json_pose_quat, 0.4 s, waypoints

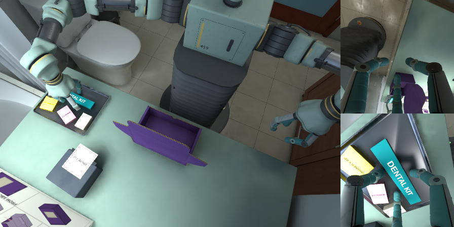R 495 -459 19, 0 0 -100, -46 89 0, 64, tips 0 -40 147, 34 20 147, -35 20 147. L 381 291 181, 8 -18 -98, 73 68 -6, 44, tips 0 30 147, 26 -15 147, -26 -15 147. Base. Camera 702 17 745, -38 -11 -92, -37 93 4
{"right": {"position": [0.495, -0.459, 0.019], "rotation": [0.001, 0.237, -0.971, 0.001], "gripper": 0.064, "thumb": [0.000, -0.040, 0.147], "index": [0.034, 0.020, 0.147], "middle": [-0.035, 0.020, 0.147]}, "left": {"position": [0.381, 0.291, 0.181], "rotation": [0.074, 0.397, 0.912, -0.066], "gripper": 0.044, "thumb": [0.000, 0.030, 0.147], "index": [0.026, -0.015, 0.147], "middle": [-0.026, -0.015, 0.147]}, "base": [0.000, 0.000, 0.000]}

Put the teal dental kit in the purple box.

{"right": {"position": [0.495, -0.459, 0.020], "gripper": 0.047, "thumb": [0.000, -0.031, 0.147], "index": [0.027, 0.015, 0.147], "middle": [-0.027, 0.016, 0.147]}, "left": {"rotation": [0.073, 0.397, 0.913, -0.066], "thumb": [0.000, 0.031, 0.147], "middle": [-0.027, -0.015, 0.146]}}
